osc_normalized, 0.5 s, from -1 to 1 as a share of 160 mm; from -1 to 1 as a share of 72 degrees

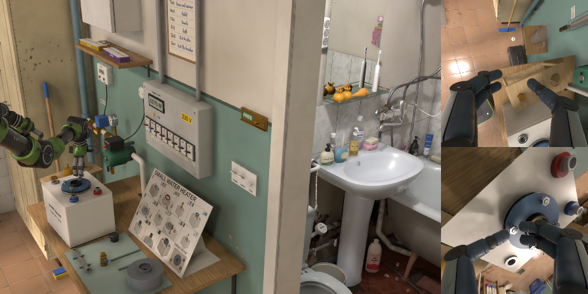R 591 124 231, -27 -22 -94, -62 -70 34, 14, tips 0 -16 129, 12 15 131, -12 15 130. L 550 440 296, 31 14 -94, 87 -44 22, 42, tips 0 30 146, 12 -28 146, -12 -29 147. Base. Camera -408 -1610 1207, 68 62 -40, 67 -74 1

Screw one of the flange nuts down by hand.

[-0.002, -0.001, 0.141, 0.000, 0.000, 0.000, 0.79, 0.000, 0.000, 0.000, 0.000, 0.000, 0.000, 0.000, 0.000, 0.000, 0.000, 0.000, 0.000, 0.000, 0.000, 0.000, 0.33, 0.000, 0.000, 0.000, 0.000, 0.000, 0.000, 0.000, 0.000, 0.000, 0.000, 0.000, 0.000]
